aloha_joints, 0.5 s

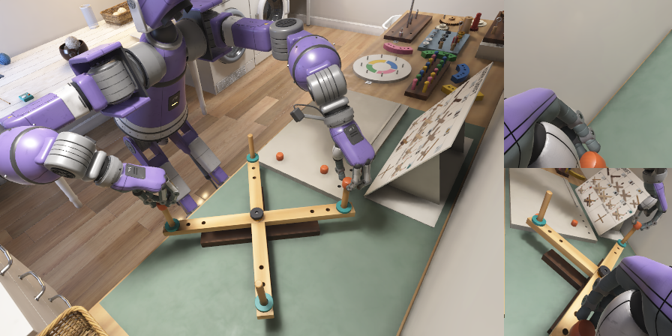R joints 135 101 -96 122 112 -67 -31, 371 -336 188, -2 2 -100, 64 77 0, 18, tips 15 31 124, 24 64 125, 6 64 125, -10 43 56. L joints 123 5 -91 51 75 -59 31, 701 -45 186, 0 0 -100, -94 34 0, 18, tips 15 -30 124, 24 -63 125, 7 -65 125, -10 -43 56. Torso joints 387. Base. Camera 876 -542 736, -49 52 -70, 79 61 -10
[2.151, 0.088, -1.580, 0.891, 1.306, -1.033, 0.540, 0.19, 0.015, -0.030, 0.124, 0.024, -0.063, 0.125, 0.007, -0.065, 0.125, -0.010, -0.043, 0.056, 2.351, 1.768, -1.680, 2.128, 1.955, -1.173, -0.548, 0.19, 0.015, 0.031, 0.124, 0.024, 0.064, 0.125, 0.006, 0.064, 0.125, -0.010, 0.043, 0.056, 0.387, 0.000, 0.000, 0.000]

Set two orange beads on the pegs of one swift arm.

[2.151, 0.088, -1.580, 0.891, 1.306, -1.033, 0.539, 0.31, 0.015, -0.023, 0.124, 0.024, -0.071, 0.125, 0.006, -0.072, 0.125, -0.010, -0.042, 0.056, 2.351, 1.768, -1.680, 2.128, 1.955, -1.173, -0.547, 0.31, 0.015, 0.023, 0.124, 0.024, 0.071, 0.125, 0.007, 0.071, 0.125, -0.010, 0.042, 0.058, 0.387, 0.000, 0.000, 0.000]
